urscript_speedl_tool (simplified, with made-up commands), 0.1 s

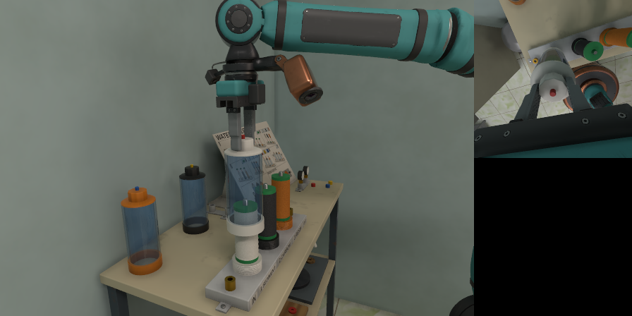R 9 109 607, 0 100 0, 52 0 85, 43. Camera 421, -1 23 97, 100 3 0

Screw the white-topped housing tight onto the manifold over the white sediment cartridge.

speedl(in_tool([0.000, -0.003, 0.123, 0.00, 0.00, 0.00]), a=5)
rq_move(179)
